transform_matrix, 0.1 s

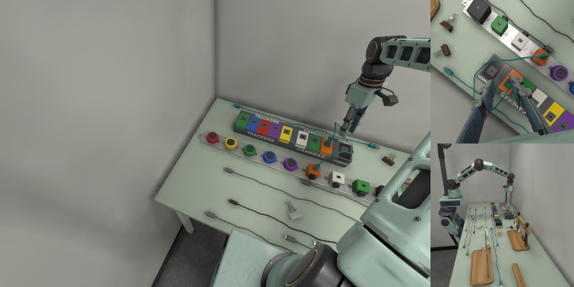R 598 -117 170, -14 -17 -97, -79 62 1, 35. Base. Camera -13 162 724, 53 22 -82, 38 -92 0
matrix: -0.599 -0.788 -0.143 0.598 -0.769 0.616 -0.173 -0.117 0.225 0.006 -0.974 0.170; gripper: 0.035
base: 0.000 0.000 0.000

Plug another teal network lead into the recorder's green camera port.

matrix: -0.470 -0.870 -0.147 0.612 -0.830 0.492 -0.263 -0.146 0.302 -0.002 -0.953 0.163
